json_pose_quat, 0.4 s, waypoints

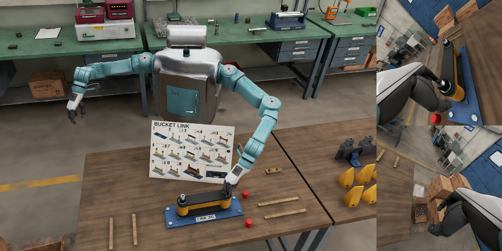R 521 -423 272, 0 0 -100, 99 -14 0, 26, tips 15 19 124, 15 75 125, 6 44 74. L 604 386 135, 0 0 -100, -89 46 0, 34, tips 15 -14 125, 14 -83 125, 6 -44 74. Base. Camera 1416 432 1118, -75 -23 -62, -31 95 2
{"right": {"position": [0.521, -0.423, 0.272], "rotation": [0.000, -0.756, -0.654, 0.000], "gripper": 0.026, "thumb": [0.015, 0.019, 0.124], "index": [0.015, 0.075, 0.125], "middle": [0.006, 0.044, 0.074]}, "left": {"position": [0.604, 0.386, 0.135], "rotation": [0.002, -0.518, 0.855, -0.001], "gripper": 0.034, "thumb": [0.015, -0.014, 0.125], "index": [0.014, -0.083, 0.125], "middle": [0.006, -0.044, 0.074]}, "base": [0.000, 0.000, 0.000]}

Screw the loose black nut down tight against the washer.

{"left": {"position": [0.614, 0.370, 0.137], "rotation": [0.003, -0.518, 0.855, -0.001], "gripper": 0.033, "index": [0.015, -0.079, 0.125]}}
